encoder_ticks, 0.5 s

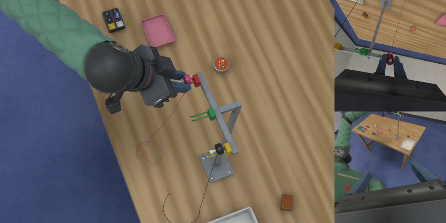R joints 86 33 -30 116 -65 91 -2, 543 -57 1442, 0 78 -63, 99 7 9, 110. L joints 70 100 -51 112 -119 87 -117, 583 814 1210, 42 55 -73, -80 60 0, 20. Torso joints 626. Camera 796 347 2217, -18 36 -91, 85 52 3
3026,2423,1704,3372,1312,3079,2020,110,2849,3185,1462,3319,694,3037,711,20,626

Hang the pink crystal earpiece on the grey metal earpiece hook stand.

3026,2423,1704,3372,1313,3079,2020,110,2848,3186,1462,3319,694,3036,711,35,626
